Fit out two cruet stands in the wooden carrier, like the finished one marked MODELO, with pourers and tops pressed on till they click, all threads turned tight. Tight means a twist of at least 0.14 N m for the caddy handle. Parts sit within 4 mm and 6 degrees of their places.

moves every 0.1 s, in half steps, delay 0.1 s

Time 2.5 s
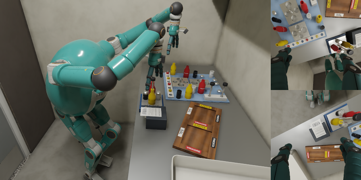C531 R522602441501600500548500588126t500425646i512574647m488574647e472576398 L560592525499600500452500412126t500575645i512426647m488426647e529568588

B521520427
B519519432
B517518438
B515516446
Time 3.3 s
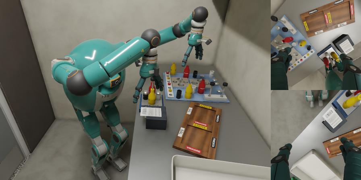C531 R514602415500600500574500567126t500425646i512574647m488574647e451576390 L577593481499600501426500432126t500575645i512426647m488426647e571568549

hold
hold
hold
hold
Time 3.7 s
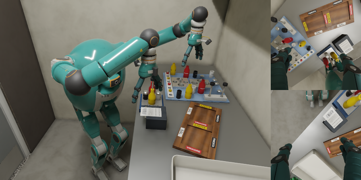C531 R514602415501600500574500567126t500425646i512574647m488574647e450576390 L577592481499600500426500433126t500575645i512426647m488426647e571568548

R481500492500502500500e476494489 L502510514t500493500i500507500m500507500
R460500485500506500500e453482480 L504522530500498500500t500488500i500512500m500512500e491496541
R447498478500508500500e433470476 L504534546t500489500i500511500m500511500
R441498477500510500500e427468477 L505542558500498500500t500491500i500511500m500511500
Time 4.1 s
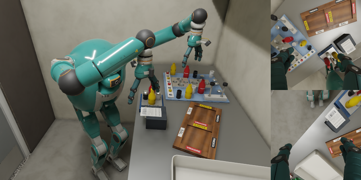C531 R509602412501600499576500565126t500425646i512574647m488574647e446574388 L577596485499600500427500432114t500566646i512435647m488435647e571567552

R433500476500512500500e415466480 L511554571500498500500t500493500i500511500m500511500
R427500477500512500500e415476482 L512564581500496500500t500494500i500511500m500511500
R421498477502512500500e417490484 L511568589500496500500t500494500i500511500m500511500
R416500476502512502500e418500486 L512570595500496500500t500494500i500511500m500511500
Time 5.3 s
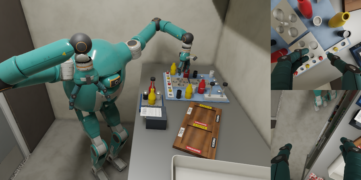C531 R454601398501600499591500541126t500425646i512574647m488574647e386568384 L584639542500600500432500426046t500538646i512475647m488475647e539569599

R408500493500514500500 L508554562500498498500t500487500
R411500497500514502500 L506548548502498498500t500495499i500505499m500505499
R417500498500512502500 L505538528502498500500t500481493i500516495m500516495
R421500498500512502500 L503528512t500495499i500503499m500503499
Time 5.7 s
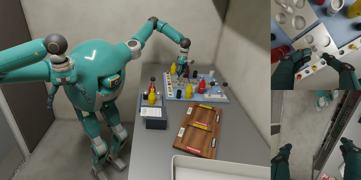C531 R434602397501600499595500531126t500425646i512574647m488574647e365569394 L585651554500600500434500425028t500526646i512480647m488480647e533568603

R427500499500510500500 L500516502t500484494i500510496m500510496
R434500500500510500500 Lt500505503i500492502m500492502
R442498501500508502500
R452500500500508502500e467508540
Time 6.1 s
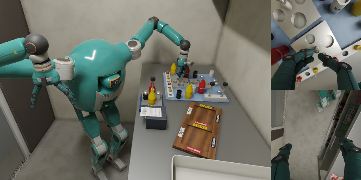C531 R418602396501600499597499523126t500425646i512574647m488574647e350569408 L585654555500600500434500425013t500516643i512485645m488485645e533568602

R472500499e481508523
hold
R500500500
hold
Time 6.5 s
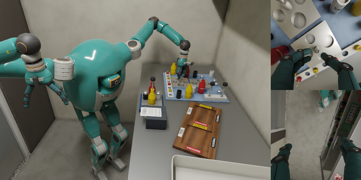C531 R413601396500600499598500521126t500425646i512574647m488574647e345570414 L585654555500600500434500425025t500522645i512480646m488480646e533568602

L500502500
L501504496
L501508492
L501512492
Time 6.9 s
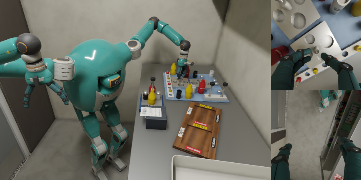C531 R413602396500600499598500521126t500425646i512574647m488574647e345570414 L585654554500600500434500425025t500522645i512480646m488480646e534568602

L499518494
L500522498
L500524498
L502522498
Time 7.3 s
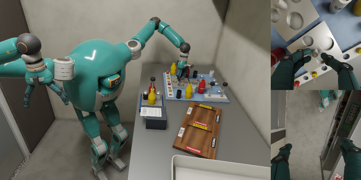C531 R413602396500600499598500521126t500425646i512574647m488574647e346570414 L585658553500600501434500425025t500522645i512480646m488480646e536568601

L502516500t500496500i500503500m500503500
L500508500t500495500i500504500m500504500
L500504500t500495500i500504500m500504500
L500502500t500495500i500504500m500504500
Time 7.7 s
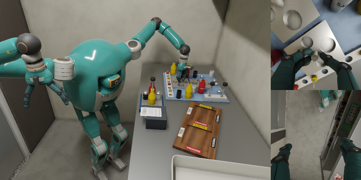C531 R413602396500600499598500521126t500425646i512574647m488574647e346570414 L585661553500600500434500425019t500518646i512482646m488482646e538568600

Lt500495500i500504500m500504500
Lt500495500i500504500m500504500
Lt500497500i500504500m500499500
Lt500501500i500504500m500499500
Lt500498499i500501500m500501499
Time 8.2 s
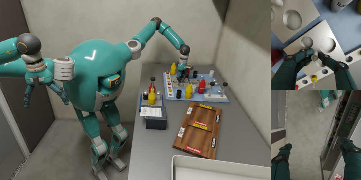C531 R413602396500600499598500521126t500425646i512574647m488574647e346570414 L585661553500600500434500425011t500513646i512487647m488484647e538568600

L500498500t500493497i500503498m500507498
L500480500t500488495i500506497m500510497
L500458500t500487495i500507497m500510497e483502512
L500436496t500487494i500508497m500511496e478502515
L497418490t500488495m500512496e479500513
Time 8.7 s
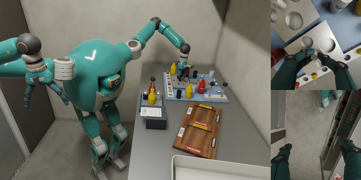C531 R414601396500600499598500521126t500425646i512574647m488574647e346570414 L585657553500600501434500425007t500511645i512489646m488485647e536568601

L497404478500502500500t500487494i500509497m500513495e489498507
L497398462t500486493i500510496m500514494e504498498
L497412440500504500500m500515494e526502485
L494432420500506500500
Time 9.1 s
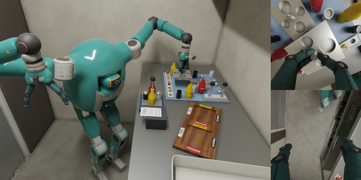C531 R413601396500600499598500521126t500425646i512574647m488574647e345570414 L585638549501600500433500426006t500511645i512490646m488485647e534568602

L494456400500508500500
L494482388500508502500
L493500378498510502500
L493510374498510500500
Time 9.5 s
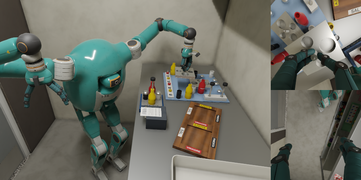C531 R413601396500600499598500521126t500425646i512574647m488574647e346570414 L584628528500600500429500429006t500511645i512490646m488485647e547569593

L492514370500510498500
L492514370500510500500
L492514372498510500500
L492512372498508500500e552520385
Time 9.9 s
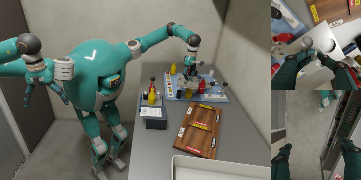C531 R413601396500600499598500521126t500425646i512574647m488574647e346570414 L583631501500600501424500435006t500511645i512490646m488485647e565573573

L492512372498508500500e540516384
L492512372500510498500e529514378
L493514374500510498500
L490512372498510500500
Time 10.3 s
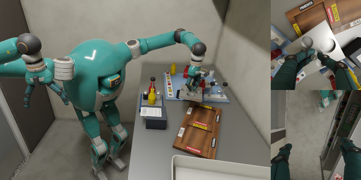C531 R413602396500600499598500521126t500425646i512574647m488574647e346570413 L581634473500600501420500440006t500511645i512490646m488485647e574578547

L490512372498510500500
L493514374500510500500
L493516374500510498500
L491520374498510498500
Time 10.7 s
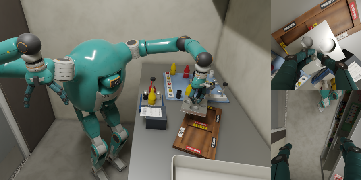C531 R413601396500600499598500521126t500425646i512574647m488574647e346570413 L580637446499600501416500446006t500511645i512490646m488485647e574582520

L494526384498508498500
L496536398498508500500
L497546424
L498550450500504498500
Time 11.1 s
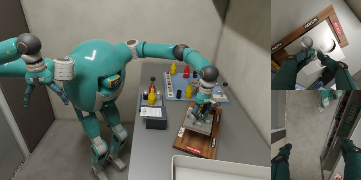C531 R413602396500600499598500521126t500425646i512574647m488574647e346570413 L579643420500600500412500452006t500511645i512490646m488485647e565587494

L501544474
L501534490
L502518500498500500500
L502506502
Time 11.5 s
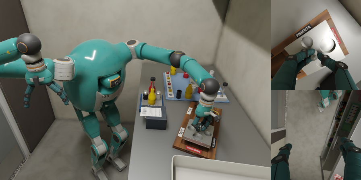C531 R413602396500600499598500521126t500425646i512574647m488574647e346570413 L578653413500600501412501453006t500511645i512490646m488485647e559593485

hold
hold
L500498500
hold
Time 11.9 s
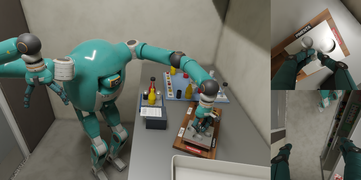C531 R413602396500600499598500521126t500425646i512574647m488574647e346570413 L579654413500600500411500453006t500511645i512490646m488485647e560593486

hold
L494504501503500496500
L490512501505498493500
L492514501
L496514500502500498500
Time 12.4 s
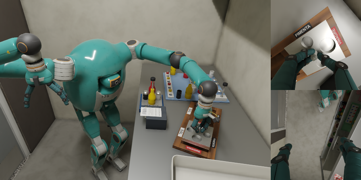C531 R413602396500600499598500521126t500425646i512574647m488574647e346570413 L578655413503600502412503453006t500511645i512490646m488485647e559593485

L498512500
L500510500
L500508500t500487494i500508496m500516493
L500508500
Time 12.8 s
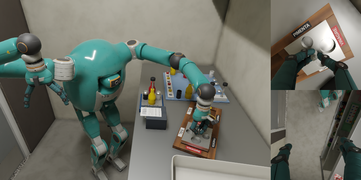C531 R413602396500600499598500521126t500425646i512574647m488574647e346570413 L577658413504600503412504453006t500511645i512490646m488485647e559595485

L500508498
L500506498
hold
L500500502
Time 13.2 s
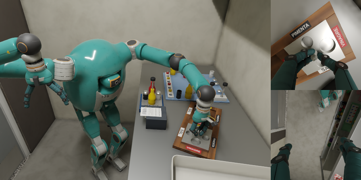C531 R413602396500600499598500521126t500425646i512574647m488574647e346570413 L577660413503600503412504453006t500511645i512490645m488486646e559596485

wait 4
Lt500493497i500504499m500508497
L500498500t500501500i500501500m500501500
Lt500501500i500498500m500499500
Lt500502500i500497500m500497500
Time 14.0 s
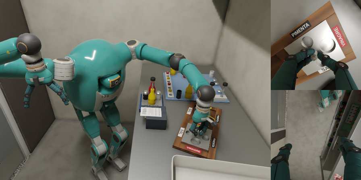C531 R413602396500600499598500521126t500425646i512574647m488574647e346570413 L577660413503600503412504453009t500513645i512489646m488484647e559596485

Lt500503500i500496500m500496500
L500498500t500506500i500494500m500495500
Lt500506500i500494501
Li500496501m500500499
L500490500m500502500
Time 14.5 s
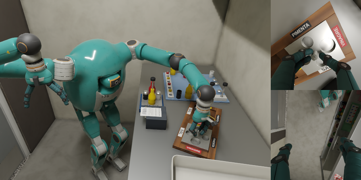C531 R413602396500600499598500521126t500425646i512574647m488574647e346570413 L577660413504600502412504453019t500518645i512483646m488479647e559596485

L500470500
L503458512500498500500t500502500i500498500m500499500
L510458533500496500500
L522466564500496500500
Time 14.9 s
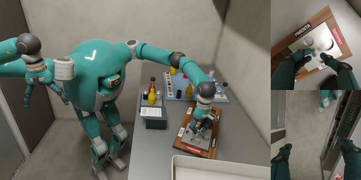C531 R413602396500600499598500521126t500425646i512574647m488574647e346570413 L577654414504600503412504453022t500520645i512481647m488481647e560593486

L533472591500494500500
L540480610500492502500
L541484620500490502500
L541484624500490502500e535478625
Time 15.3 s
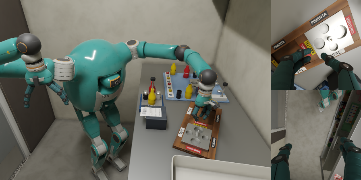C531 R413602396500600499598500521126t500425646i512574647m488574647e346570414 L584648432504600502414504449025t500521645i512480647m488479646e571589505

L541486622500490502500e523476622
L543486622500490502500
L541488624500492502500
L543484622500492500500
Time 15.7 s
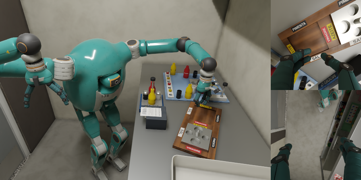C531 R413602396500600499598500521126t500425646i512574647m488574647e345570414 L592645459502600502418503442025t500521645i512480647m488479646e576584531

L541486622500490502500
L541486622500490502500
L541484622500492500500
L541486622500492500500
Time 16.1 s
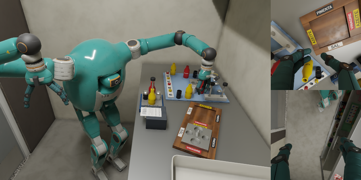C531 R413602396500600499598500521126t500425646i512574647m488574647e345570414 L601642485502600501423502437025t500521645i512480647m488479646e573580555

L543486622500490502500
L541484622500490502500
L541484622500492500500
L541490622500492500500
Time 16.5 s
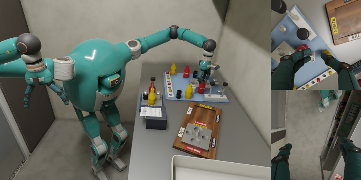C531 R413602396500600499598500521126t500425646i512574647m488574647e345570414 L609639512501600501427501432025t500521645i512480647m488479646e566576573

L543498622500490502500
L540512614500490502500
L534532597500492500500
L525550572500494500500
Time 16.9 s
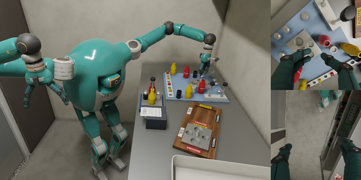C531 R413602396500600499598500521126t500425646i512574647m488574647e345570414 L618638538500600500432500427025t500521645i512480647m488479646e558572582

L516560544
L509556521
L503546508
L500528502
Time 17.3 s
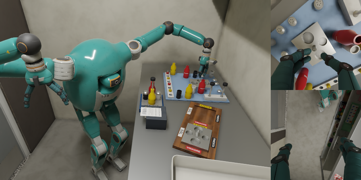C531 R413602396500600499598500521126t500425646i512574647m488574647e345570414 L622650549500600500434500425025t500521645i512480647m488479646e558572583

L500512500
L500504500
hold
hold
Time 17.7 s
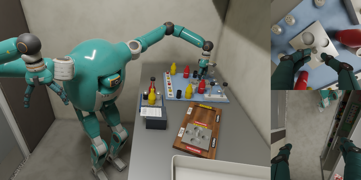C531 R413602396500600499598500521126t500425646i512574647m488574647e345570414 L622654550500600500434500425025t500521645i512480647m488479646e558573583

hold
L502510498
L504522498
L502530500
L502530500
